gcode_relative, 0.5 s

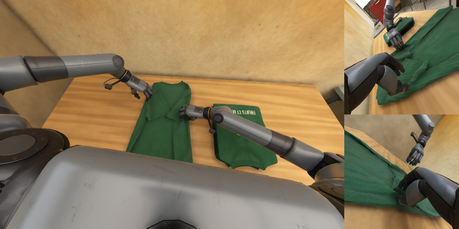R 426 -12 34, 9 41 -91, 21 88 42, 18, tips 17 30 124, 25 65 125, 6 64 125, -14 66 121. L 477 236 107, 0 0 -100, 0 100 0, 35, tips 17 -21 124, 26 -73 125, 6 -73 125, -15 -73 121. Base. Head 9 62. Camera 114 10 643, 46 7 -88, 16 -99 0

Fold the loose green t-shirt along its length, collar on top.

T1 G91 G1 X1.1 Y3.5 Z-1.5 A0.0 B0.0 C0.0 S0.0
T1 M100 (thumb) 0.1 7.8 0.2
T1 M100 (index) -1.0 -11.9 0.2
T1 M100 (middle) 0.0 -7.9 0.1
T1 M100 (ring) 0.6 -6.3 0.0
T2 G91 G1 X0.0 Y0.0 Z0.0 A0.0 B0.0 C0.0 S35.6
